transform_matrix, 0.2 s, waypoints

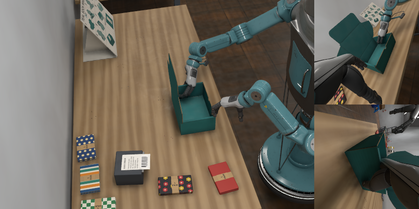R 663 -112 809, 56 -2 -83, 4 100 1, 8, tips 13 46 123, 20 68 124, 4 69 125. L 521 182 919, 2 -4 -100, -86 50 -4, 92, tips 15 7 124, 21 -100 125, 4 -101 125. Base. Camera 892 1251 2119, -5 -71 -71, -99 14 -7
right matrix: -0.826 0.042 0.562 0.663 0.039 0.999 -0.017 -0.112 -0.562 0.008 -0.827 0.809; gripper: 0.008; thumb: 0.013 0.046 0.123; index: 0.020 0.068 0.124; middle: 0.004 0.069 0.125
left matrix: -0.502 -0.865 0.019 0.521 -0.864 0.501 -0.043 0.182 0.028 -0.038 -0.999 0.919; gripper: 0.092; thumb: 0.015 0.007 0.124; index: 0.021 -0.100 0.125; middle: 0.004 -0.101 0.125
base: 0.000 0.000 0.000

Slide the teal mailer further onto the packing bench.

right matrix: -0.826 0.041 0.562 0.663 0.037 0.999 -0.020 -0.113 -0.563 0.004 -0.827 0.806; gripper: 0.013; thumb: 0.014 0.040 0.123; index: 0.020 0.072 0.124; middle: 0.004 0.073 0.125
left matrix: -0.269 -0.962 0.047 0.539 -0.962 0.266 -0.068 0.206 0.053 -0.063 -0.997 0.909; gripper: 0.091; thumb: 0.015 0.006 0.124; index: 0.021 -0.100 0.126; middle: 0.004 -0.100 0.125
